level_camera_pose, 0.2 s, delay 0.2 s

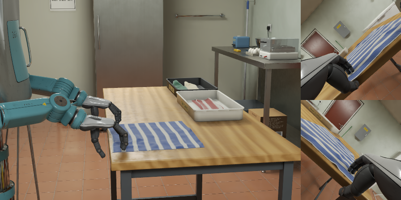R -118 433 1288, 37 93 5, 92 -37 12, 52, tips 15 7 125, 21 73 126, 4 76 126. L -156 433 1563, 37 93 5, -92 37 -12, 31, tips 15 -26 123, 21 -70 124, 4 -74 124. Base. Camera 437, 0 21 98, 100 1 0
R470608572537593505592463512052t500500500i500500500m500500500 L461608641537593505408537488031t500500500i500500500m500500500 B500500500

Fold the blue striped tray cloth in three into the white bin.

R469608572546589506588454511044t500504500i500495500m500493500 L460609641546589506412546488005t501489498i499508499m500505500
